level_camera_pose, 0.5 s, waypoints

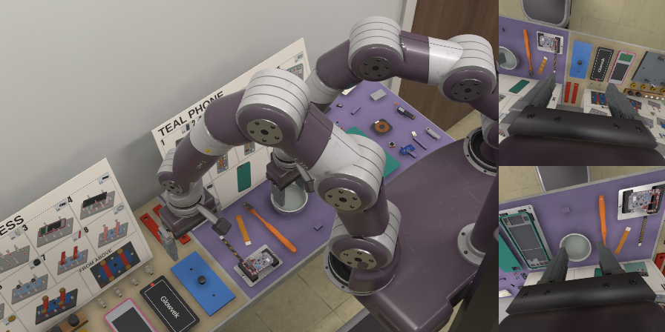R 39 1296 869, 2 100 1, -77 2 -64, 55. L -157 1170 681, 0 100 0, -77 0 -63, 94. Base. Camera 1401, -3 81 59, 100 4 0
R510824467502600501423502436055 L461792420500600500423500437094 B500500500

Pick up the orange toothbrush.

R498841458501600500424500435044
